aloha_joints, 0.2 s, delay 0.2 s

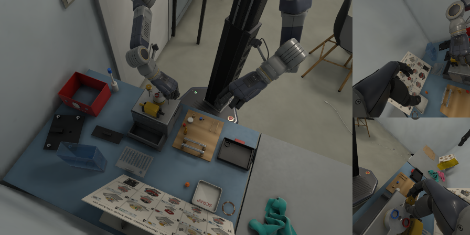R joints 13 55 -75 54 90 -73 -84, 473 13 224, 0 -1 -100, -41 91 -1, 19, tips 14 32 124, 24 64 125, 7 67 125, -10 41 63, -21 40 57. L joints 74 24 -52 119 47 -83 -21, 457 271 413, 25 -9 -97, -91 33 -26, 64, tips 15 -7 125, 24 -86 126, 7 -86 126, -10 -41 66, -21 -39 59. Torso joints 810. Base. Camera 898 404 1068, -38 -30 -88, -67 74 4
[1.294, 0.413, -0.901, 2.085, 0.814, -1.457, -0.358, 0.67, 0.015, -0.007, 0.125, 0.024, -0.086, 0.126, 0.007, -0.086, 0.126, -0.010, -0.041, 0.066, -0.021, -0.039, 0.059, 0.234, 0.954, -1.317, 0.944, 1.578, -1.275, -1.459, 0.19, 0.014, 0.032, 0.124, 0.024, 0.064, 0.125, 0.007, 0.067, 0.125, -0.010, 0.041, 0.063, -0.021, 0.040, 0.057, 0.810, 0.000, 0.000, 0.000]

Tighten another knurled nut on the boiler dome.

[1.292, 0.415, -0.901, 2.085, 0.812, -1.456, -0.356, 0.67, 0.015, -0.007, 0.125, 0.024, -0.086, 0.126, 0.007, -0.087, 0.126, -0.010, -0.040, 0.065, -0.021, -0.039, 0.059, 0.510, 0.776, -1.446, 1.372, 1.047, -0.926, -0.472, 0.04, 0.016, 0.041, 0.121, 0.023, 0.059, 0.123, 0.006, 0.060, 0.124, -0.010, 0.041, 0.059, -0.021, 0.040, 0.054, 0.810, 0.000, 0.000, 0.000]
